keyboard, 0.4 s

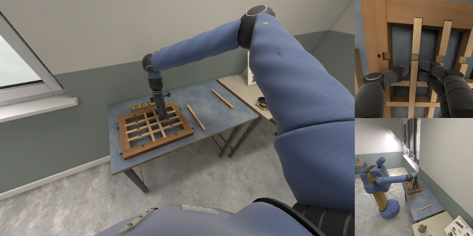R -117 602 588, 2 100 -3, 40 -4 -92, 24, tips 0 -24 176, 15 22 178, -15 23 178. Base. Head -5 47. Camera 644, 0 74 67, 100 0 0

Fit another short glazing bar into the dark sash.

> d33 r39 s11 e7
